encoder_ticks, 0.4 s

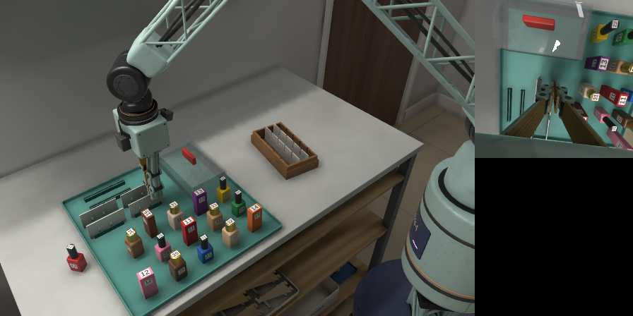R joints -6 42 93 0 45 141, 860 80 61, 0 0 -100, -71 71 0, 1. Torso joints 23. Base. Camera 528 831 827, 11 -76 -64, -99 -13 -2
1985,2530,3104,2047,2559,3647,1,23,0,0,2048

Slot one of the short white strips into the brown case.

1987,2501,3106,2047,2585,3608,0,23,0,0,2048
